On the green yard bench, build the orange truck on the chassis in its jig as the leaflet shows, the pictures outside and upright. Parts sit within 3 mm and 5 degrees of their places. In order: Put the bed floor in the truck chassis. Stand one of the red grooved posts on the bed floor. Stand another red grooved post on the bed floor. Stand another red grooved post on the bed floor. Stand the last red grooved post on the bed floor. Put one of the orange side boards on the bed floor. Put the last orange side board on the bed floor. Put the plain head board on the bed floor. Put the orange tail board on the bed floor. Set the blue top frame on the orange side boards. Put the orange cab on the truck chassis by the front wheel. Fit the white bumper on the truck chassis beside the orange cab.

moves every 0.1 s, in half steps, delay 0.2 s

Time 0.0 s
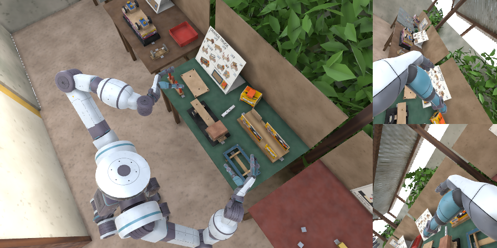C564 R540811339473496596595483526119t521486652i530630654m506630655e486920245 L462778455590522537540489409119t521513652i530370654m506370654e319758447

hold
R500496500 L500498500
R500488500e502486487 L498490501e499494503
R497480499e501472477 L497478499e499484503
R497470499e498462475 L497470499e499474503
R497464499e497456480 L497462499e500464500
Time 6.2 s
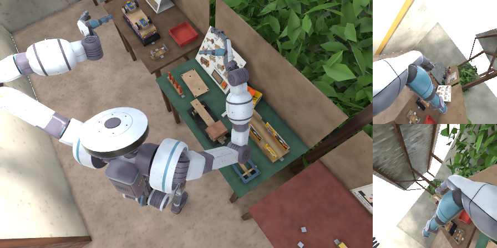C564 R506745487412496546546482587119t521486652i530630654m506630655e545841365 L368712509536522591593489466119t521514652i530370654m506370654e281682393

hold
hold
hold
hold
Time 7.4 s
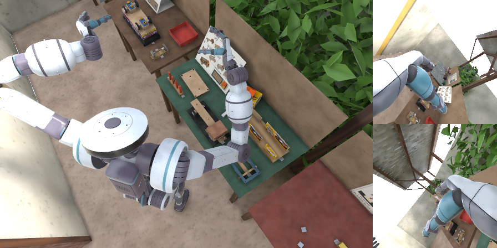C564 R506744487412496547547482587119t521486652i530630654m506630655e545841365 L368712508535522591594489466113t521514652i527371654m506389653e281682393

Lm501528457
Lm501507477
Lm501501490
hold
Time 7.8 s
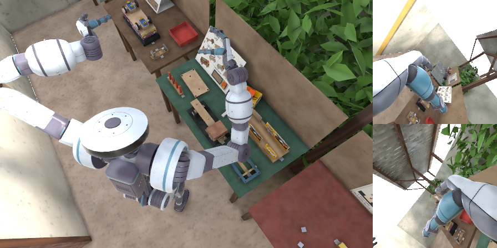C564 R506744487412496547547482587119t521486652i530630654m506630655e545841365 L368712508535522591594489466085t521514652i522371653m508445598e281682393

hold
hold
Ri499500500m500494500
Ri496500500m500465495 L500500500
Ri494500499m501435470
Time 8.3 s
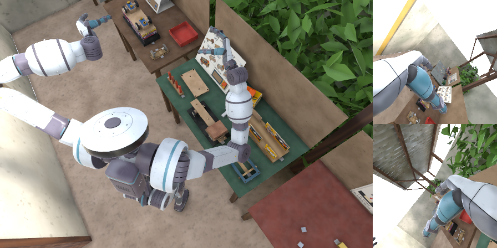C564 R506744487412496547547482587119t521486652i530630654m506629654e545841365 L368712509535522591594489466085t521514652i522371653m509445593e281682393

Ri493500499m502440449
Rm503467449
Rm502490471
Rm501497489
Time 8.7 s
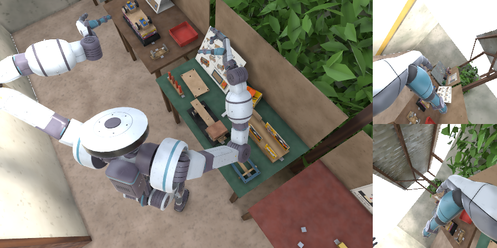C564 R506744487412496547547482587086t521486652i522629653m508557604e545841365 L368712509535522591594489466085t521514652i522371653m509445593e281682393

hold
hold
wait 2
R503518509499498498500t500501500i500495502 L489506506494500494500t500499500i500505501
R506540517497496497500t500504501i500491502 L479512511485502486500t500496501i500509502
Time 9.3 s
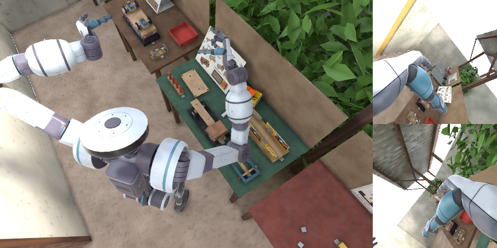C564 R506744487412496547547482587085t521486652i521629653m509554594e545841365 L368712509535522591594489466085t521514652i522371653m509445593e281682393

R501568529492492490500t500505501 L463520521476504479500t500495501
R498588537489488480500t500507501 L452526527470506472500t500493501
R494606544487482473500t500507502i500497501m500500499 L451536529464508463500t500494501i500505501
R493614547483478468500t500513502i501489502m500500496 L460546526464510457500t500490502i500510502m500501497
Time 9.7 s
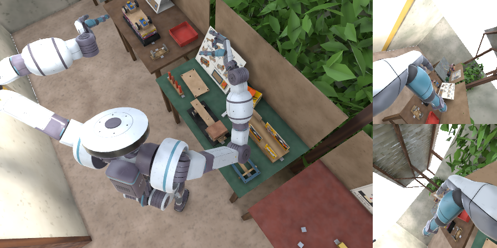C564 R507758492409504542540483590074t522492653i521620655m509554594e545841363 L362716512541530586590471468075t522508653i522379654m509445593e273691392

R493618549484476465500t499500500i500501500m499500500 L470552525468512454500t499500500i499500500m500501500
R493618549485474463500t500505500i500495500m500500499 L479552524471512453500t500501499i500496499
R491620549487474460500t500512501i500488501m500500497 L485554524475512451500
R491616547488476458500t501518501i501482501 L489556523478514448500
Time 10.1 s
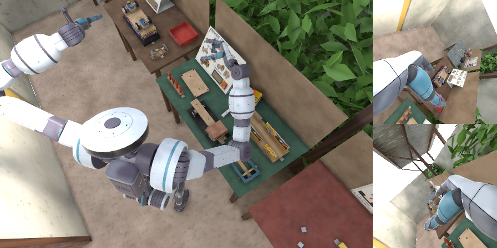C564 R505784501408530524521486597066t521499654i522616656m508554592e547837368 L356726517558533575572436473069t521504654i521382655m509446592e261710396

R489618548490476457500t500492498i500510498m500500503 L492558526482514447500i500499500
R488618546492474456500i499517498m500500504 L494554527486512446500
R488618546495474455500 L496546531490510444500
R488618546498474456500 L494538534493508443500
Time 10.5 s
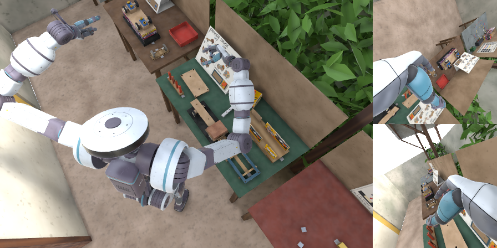C564 R504810510418557504498491600064t522501654i522616655m509554592e545831379 L355736522574517565540411478071t522504653i521380655m509446593e254736401

R488618546500476456500 L490522539495504442500
R486620545502476457500 L485512543497502442500
R486618545505476458500 L481504549499498441500
R485620543507476458500 L476506554499496441500
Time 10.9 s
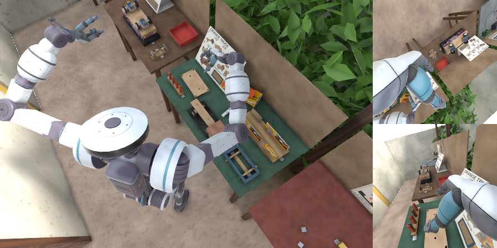C564 R502836519439579490477495597071t521496653i521620655m509554593e540826392 L353740530577488563500402482071t522504653i521380655m509446593e252761404

R485620543509476459500 L472506560500492443500e506556506
R486620541513478462500 L467510564498490444500e506550506
R487614536512480466500 L462518570498486444500e514562516
R491604528510486473500 L458528575496482444500
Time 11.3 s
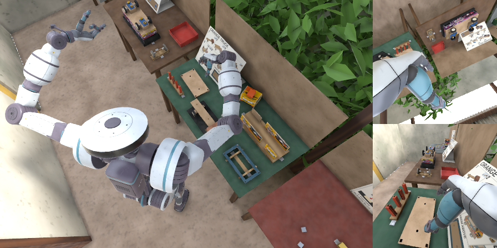C564 R501859527463592486461499592071t521496653i521620655m509554593e531825402 L348740541565463566465408482071t522504653i521380655m509446593e253773406

R493574523508492485500 L455538580495478447500
R498554511504498492500 L453552586491476448500
R499528504501500497500 L457570586488474451500
R501508502 L464580582485474456500
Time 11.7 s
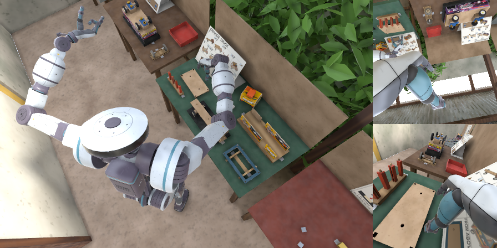C564 R500879533479597488452500588071t521496653i521620655m509554593e524826406 L337746557537445575435427479071t522504653i521380655m509446593e259790411

L476580567484476465500
L487576555482480472500
L493560541485484480500
L493546530487488486500
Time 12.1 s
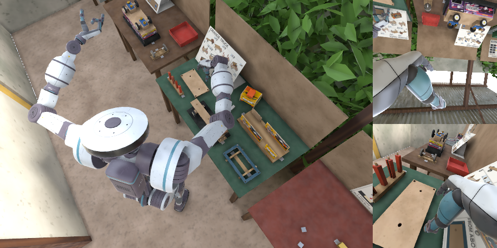C564 R500881533479597488452501588071t521496653i521620655m509554593e524826407 L330762574508447584420446473071t522504653i521380655m509446593e263793418

L493538523490492489500
L492538522490492491500e503466516
L501556527486492490500e510474522
L505564532483488487500e513478527
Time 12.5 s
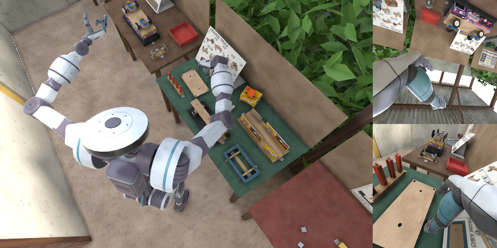C564 R500881533479597488453500588071t521496653i521620655m509554593e523826406 L328773580495453588417453470071t522504653i521380655m509446593e263784422

L512582534478488486500e523494537
L517584537476486485500
L517566530478488486500
L511540515
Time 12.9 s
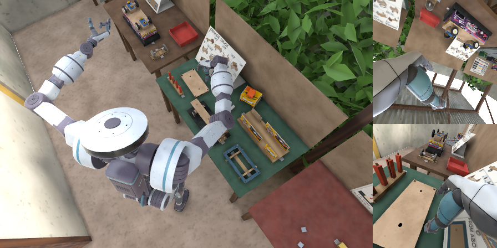C564 R500881533479597488453500588071t521496653i521620655m509554593e523826406 L328790588481468593415458469071t522504653i521380655m509446593e268782429

hold
L497500499
hold
hold
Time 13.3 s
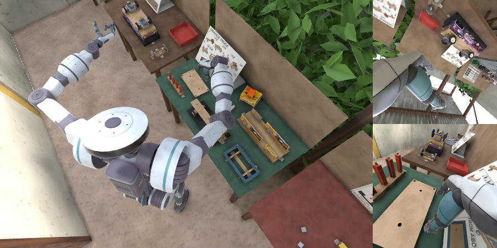C564 R500881533479597488453500588071t521496653i521620655m509554593e523826407 L329796590478474594415459468071t522504653i521380655m509446593e269781431

hold
R501502502 L503500501
R500502500
hold
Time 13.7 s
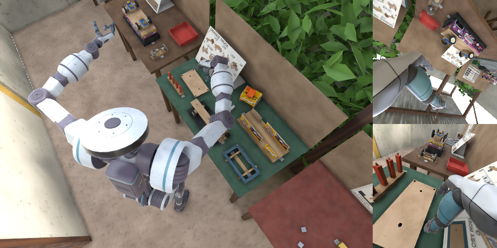C564 R500881533479597488453500588071t521496653i521620655m509554593e523826407 L329796590478474594415458468071t522504653i521380655m509446593e269781431

hold
hold
L515526512488496496500e513492519
L531552523475490489500e527484537
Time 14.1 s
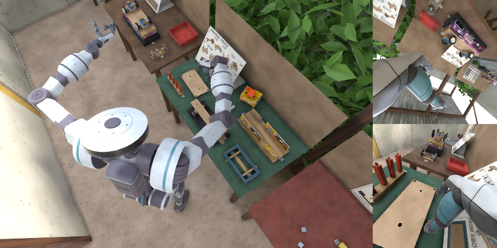C564 R500881533479597488453500588071t521496653i521620655m509554593e523826406 L329796590478474594415459468071t522504653i521380655m509446593e270781431

L546558525471490489500e535474547
L551548519472492491500
L553540512470494491500
L553536507468494492500
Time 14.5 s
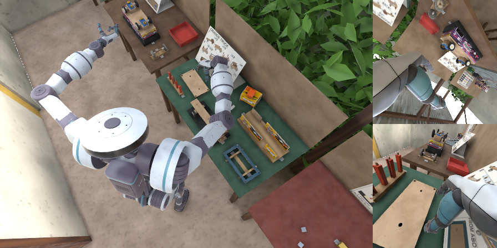C564 R500881533479597488453500588071t521496653i521620655m509554593e523826406 L337808594471493595414459470071t522504653i521380655m509446593e276777440

L561534500466496494500
L572536495465498497500
L577536491465498497500
L578536488465500495500
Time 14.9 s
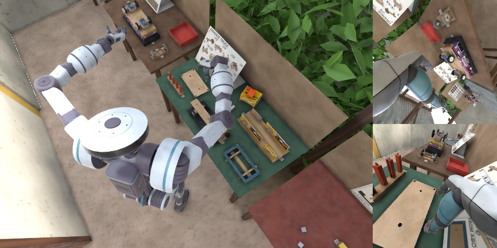C564 R500881533479597488453500588071t521496653i521620655m509554593e523826407 L347816595468513594413457476071t522504653i521380655m509446593e284767449

L582538481465502497500
L586536473466504499500
L588538468466506499500
L590540466464508499500
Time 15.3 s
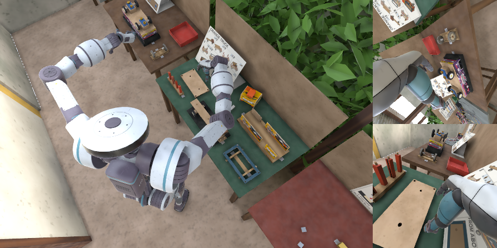C564 R500881533479597488453500588071t521496653i521620655m509554593e523826407 L366826590469538587412454489071t522504653i521380655m509446593e295760457

L594542460464510499500
L600542453464512499500
L600542447465514501500
L601544443465514501500e563506531
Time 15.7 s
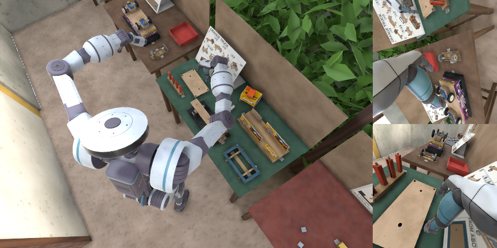C564 R500881533479597488453500588071t521496653i521620655m509554593e523826407 L384834583475556579412453505071t522504653i521380655m509446593e306759464

L602546438465516501500e567510530
L601546436465518501500e569518529
L598546433467520503500e568524526
L595550432467520503500e569530523
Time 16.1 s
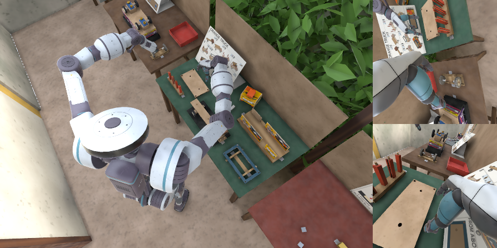C564 R500881533479597488453500588071t521496653i521620655m509554593e523826407 L405844569482574565414456527071t522504653i521380655m509446593e320761470

L594548428466522501500e570532521
L591548427468522500500e572536520
L591550425469522502500e575540517
L590550423469524502500e578544514
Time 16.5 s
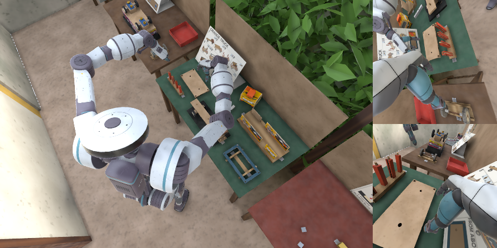C564 R500881533479597488453500588071t521496653i521620655m509554593e523826407 L426854554490587548421464549071t522504653i521380655m509446593e334767475

L588552422470526499500e582546510
L583554421470528499500e582548506
L581558420470528499500e587554502
L579562421472528499500e592558497
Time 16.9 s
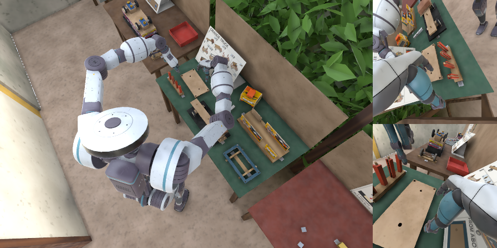C564 R500881533479597488453500588071t521496653i521620655m509554593e523826407 L445865537497596529432477569071t522504653i521380655m509446593e351777477

L573558429474526498500e588556491
L561550437478522497500e582550487
L546546449482516498500e565542486
L531528466489512498500e547526490
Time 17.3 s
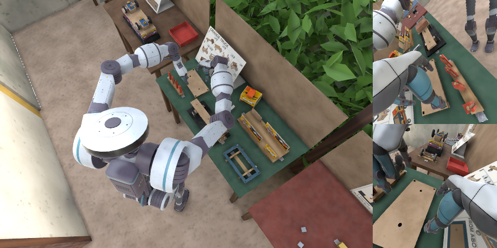C564 R500881533479597488453501588071t521496653i521620655m509554593e523826407 L462878518503600507448495586071t522504653i521380655m509446593e369789475

L515514482494506500500e528514495
L504508492
hold
hold
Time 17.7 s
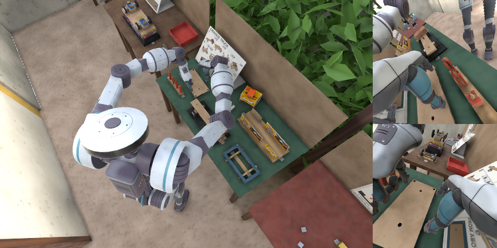C564 R500881533479597488453500588071t521496653i521620655m509554593e523826406 L466882513504600501453501588071t522504653i521380655m509446593e376792474

hold
hold
L498500501
R500498500
hold
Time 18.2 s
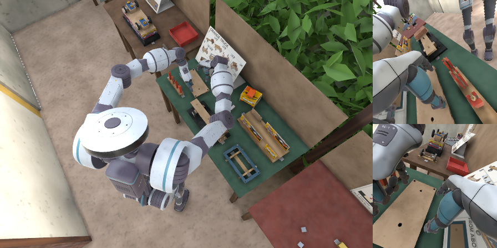C564 R500881533479597488453500588071t521496653i521620655m509554593e523826406 L466882514503600501453500588071t522504653i521380655m509446593e375792474

hold
hold
R502510499 L496510499
R503520497 L492520501501500502500
R503530497 L488528502
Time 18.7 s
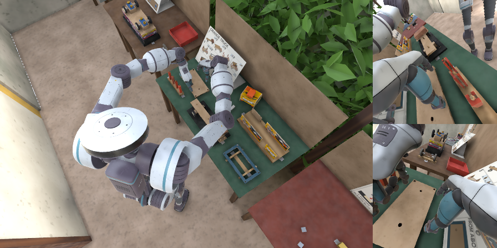C564 R500881533479597488453500588071t521496653i521620655m509554593e523826406 L466882514503600501453500588071t522504653i521380655m509446593e375792474

R503530497 L489528504499498503500
R503530497 L491528505
R501532497 L494530502
R502528499 L496528499
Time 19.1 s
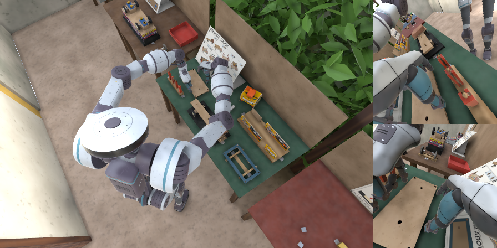C564 R501888532479597488453500588071t521496653i521620655m509554593e522828406 L463888514502600501452500588071t522504653i521380655m509446593e376796473

R500522500 L498524501
R497512499 L503512503
R492504496 L507504502
R492504494 L509502503
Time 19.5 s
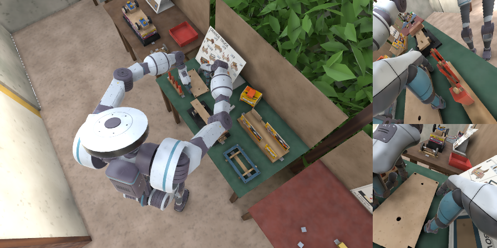C564 R501892532479597488453500588071t521495653i521620655m509554593e520829406 L463893515502600501452500588071t522504653i521380655m509446593e378799471

R492504494t500501501 L508502506
R492504496 L508502506
R491506497t502501501 L508502506t497500501
R492506496i502499500 Li498501500
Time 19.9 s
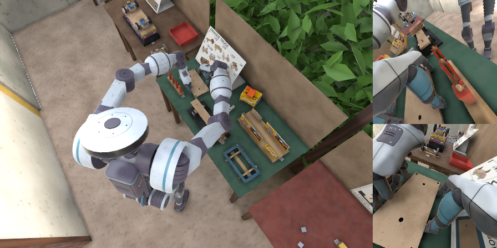C564 R499892531480597488453501588071t519496653i520621655m509554593e521830405 L464893515502600501452500588071t524504653i523379655m509446593e380799471

R494504496501500502500t503503501i502497501 L508500504t495500500
R495496497t504508501i503491502m500500497 L508492504i497502500e504488505
R495486497t504513502i503486503m500499496 L508482504t496495500i498508501m500500498
R493474498m500500496 L506472504t497488502i499513502m500501496
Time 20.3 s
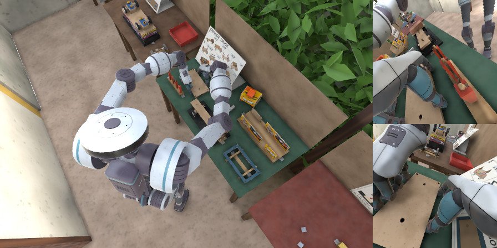C564 R499892531480597488453501588069t517497654i519620654m509554592e521831405 L465893515501600501452500588071t525504654i523380655m509446593e381798471

R493470498t504507501i502492501m500500496 L505468503t496487502i499514502
R491482497t504501500i502498500m500500496 L504478501t495493501i498506501m500500496
Rt505499500i502501500m500500496 Lt495499500i498501500m500500496
Rt505497500i502503500m500500496 Lt495501499i498499499m500500496
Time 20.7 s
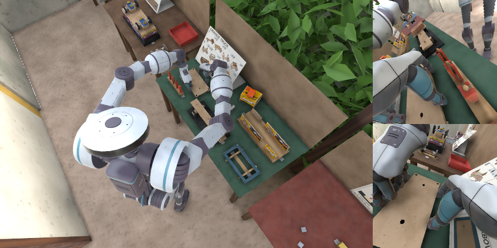C564 R500887531479597489453500588056t517506655i520611656m509554587e523830404 L465888515501600501452500588057t527495656i524390657m509447589e379795472

R494500500t505496500i502504500m500500496 L505498503t495498499i498502499m500500496
R493496498t505494500i502505500m500501499 L505494503i498502500m500500496
R491486497i502505499m500500502 L504484501t495500500i498499500m500500496
R490474495500500500500t505494499i502504499m500500504e513494496 L506472500t494502500i498497500m500499497
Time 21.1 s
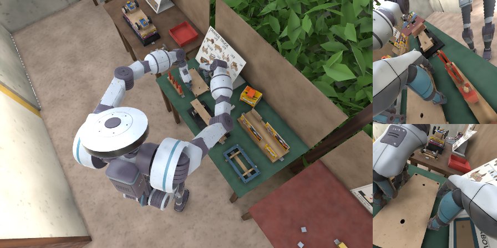C564 R499887531479597489453500588060t516504654i519614656m509554582e523830404 L465888516501600501452500588057t527495655i523390656m509447583e379795472

R491458492t505498500i502502500m500500504e522492490 L507456496t494504499i498496499m500498499
R494450483m500500502e525494485 L511446488t494505499i498495499m500499502
R495450472t506497500i502502500e530500475 L511446477t494505499i498494499m500500504
R497452461i502503500e535502467 L514448466t494506499m500500505
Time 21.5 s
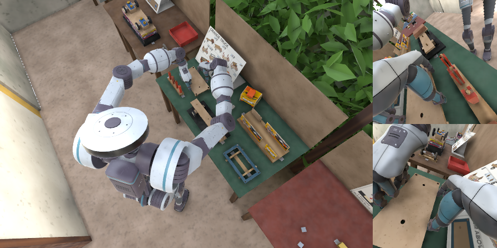C564 R499879530480597489453500588062t516502654i519615656m509554586e527828402 L465881514501600501452500588059t527496655i524388656m509445581e375791474

R500460449t506496500m500500501 L514454455i498495499m500500504
R500464445501498502500m500500502 L517460450i498495499m500500504e470474506
R502472442i502503499m500500502 L516466446499498498500e472476505
R501476441499496503500t506496500m500500502 L517470444i498496499m500500502e474482505
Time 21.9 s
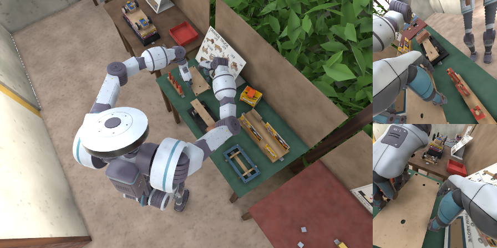C564 R500871522480597490453500589063t515501653i519615656m509554587e535829394 L467873507501600501452499588062t528498655i524386656m509445586e368786476

R502478438m500500502 L516474442t494502499i498499499e478486503
R504484435i502504500 L516478442t494500499i498501499m500500498e482490502
R504484435m500500501 L516478442m500500496e484490501
R504486435m500500501 L517480439499498498500t494502500i498498500e485490501
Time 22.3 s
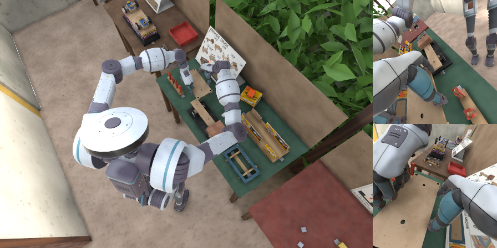C564 R503866509480598490452500588064t515500653i519617655m509554590e542831383 L469867493501600502451499587062t528498654i524386656m509445588e363782477

R504488435498498501500 L516484440e487490500
R504488435 L516484440t494503499i497497499m500500501e490492501
R504486435 L516484440i497497499m500500502e492492501
R504488435499498503500 L517486439t494503499m500500502e494492502
